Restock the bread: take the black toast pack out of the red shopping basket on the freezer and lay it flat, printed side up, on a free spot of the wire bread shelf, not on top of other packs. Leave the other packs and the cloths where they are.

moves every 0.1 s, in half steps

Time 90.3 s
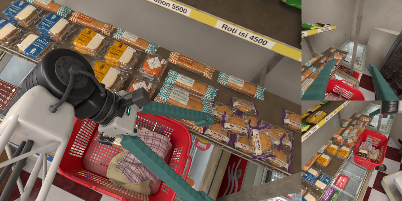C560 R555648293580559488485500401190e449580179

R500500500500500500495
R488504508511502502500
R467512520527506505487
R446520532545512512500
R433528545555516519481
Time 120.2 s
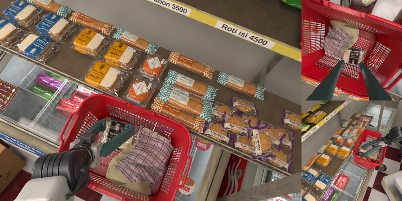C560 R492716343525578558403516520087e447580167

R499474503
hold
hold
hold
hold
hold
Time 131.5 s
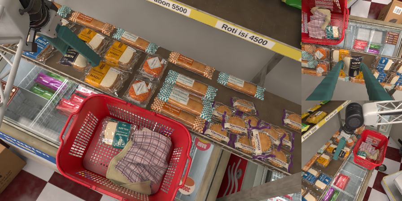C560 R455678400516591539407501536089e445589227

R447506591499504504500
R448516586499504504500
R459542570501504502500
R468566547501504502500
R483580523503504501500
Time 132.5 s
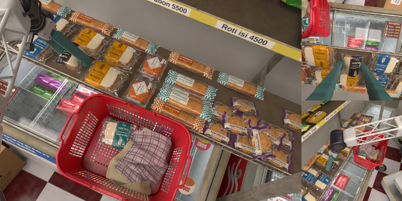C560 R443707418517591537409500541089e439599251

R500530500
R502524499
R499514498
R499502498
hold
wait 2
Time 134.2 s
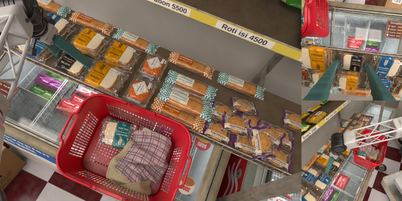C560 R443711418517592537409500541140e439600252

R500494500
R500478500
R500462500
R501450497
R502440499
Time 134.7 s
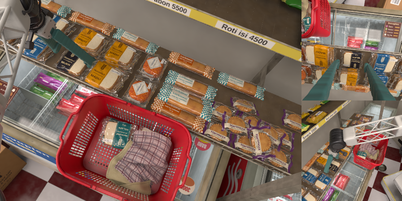C560 R443703418516592537409500541140e440599251

R500424500
R500410500500500500514
R500402500
R500398500502500499537
R500404500
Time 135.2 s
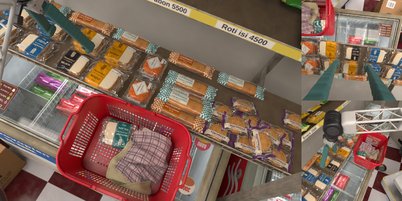C560 R443678418516591537409500540148e440600252

R501410497500500500540
R500430500500500500538
R500450500
R500476500
hold
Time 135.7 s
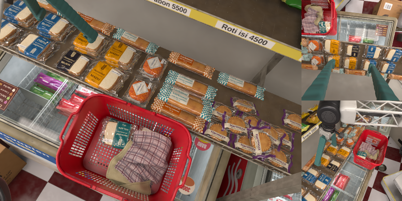C560 R443664418516591537409499540190e439601255

hold
hold
hold
hold
hold
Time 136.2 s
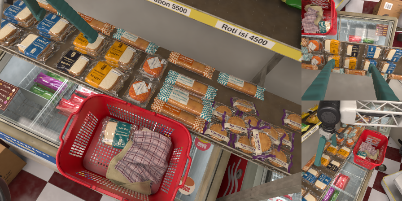C560 R443664418516591537409500540190e439601255

hold
R502498499
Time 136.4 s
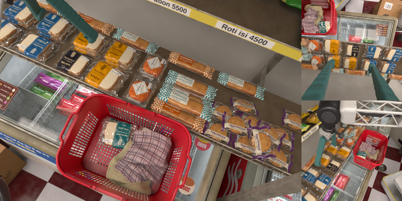C560 R443664418516591537409500540190e439601255

done
